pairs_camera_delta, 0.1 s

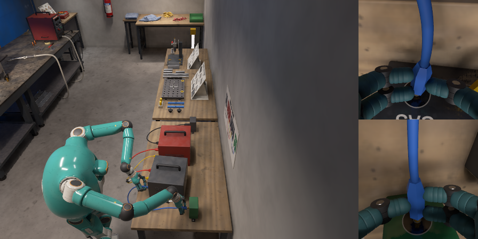R 30 593 1718, 32 65 69, 0 -73 68, 11, tips 0 -16 130, 12 12 132, -12 12 131. L -246 491 1855, 52 71 48, 7 -59 80, 11, tips 0 16 131, 12 -12 131, -12 -11 131. Base. Camera 1565, -1 -80 -60

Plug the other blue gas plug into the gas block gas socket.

R: position x=+7 y=+0 z=-1 grip=-11 thumb thumb_x=+0 thumb_y=+22 thumb_z=-18 index index_x=+0 index_y=-18 index_z=-12 middle middle_x=+0 middle_y=-18 middle_z=-12 | L: position x=+8 y=+1 z=-1 grip=-11 thumb thumb_x=+0 thumb_y=-22 thumb_z=-20 index index_x=+0 index_y=+18 index_z=-12 middle middle_x=+0 middle_y=+15 middle_z=-8 | base forward=+0 left=+0 turn_left=+0.0
